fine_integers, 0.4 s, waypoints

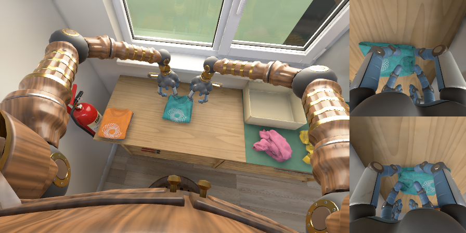R 722 -37 928, 0 15 -99, -70 70 11, 55, tips 0 -37 179, 38 0 179, 0 38 179, -37 0 179. L 734 142 928, 0 -10 -99, 71 70 -7, 56, tips 0 38 179, 37 0 179, 0 -38 179, -38 0 179. Base. Camera 104 11 1780, 46 7 -88, 15 -99 0
72182,-3748,92795,-11670,28479,2150,5529,0,-3735,17899,3770,-6,17859,-3,3754,17867,-3742,12,17869,73379,14210,92775,12007,28540,-1496,5571,0,3756,17868,3744,13,17876,-5,-3775,17876,-3761,6,17882,0,0,0

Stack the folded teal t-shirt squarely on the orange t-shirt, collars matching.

72448,-1272,90577,-11651,28385,2255,5547,0,-3746,17898,3728,-6,17865,-3,3769,17863,-3757,11,17865,72588,14139,90452,11952,28368,-2008,5571,0,3768,17868,3760,13,17872,-6,-3733,17883,-3820,6,17889,-4,3,1
